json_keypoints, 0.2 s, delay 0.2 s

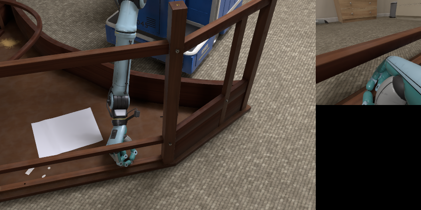R 973 315 44, 4 58 -81, 100 -6 0, 0, tips 21 43 128, 22 65 130, 8 52 85, -11 48 76, -25 47 68. Camera 1666 823 1287, -60 -34 -72, -51 86 2
{"arm": {"points": [968.9, 244.4, 141.2, 963.3, 315.2, 44.0, 983.3, 313.9, 43.9], "thumb": [20.6, 43.1, 127.9], "index": [22.0, 65.3, 129.9], "middle": [7.8, 52.3, 84.7], "ring": [-11.4, 47.5, 75.8], "little": [-25.4, 46.9, 68.4]}}

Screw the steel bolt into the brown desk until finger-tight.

{"arm": {"points": [944.3, 250.6, 141.0, 965.1, 318.7, 43.8, 983.2, 310.2, 43.8], "thumb": [22.3, 57.4, 121.1], "index": [24.3, 53.6, 122.6], "middle": [7.9, 52.4, 78.5], "ring": [-11.4, 47.7, 70.6], "little": [-25.0, 48.8, 63.6]}}
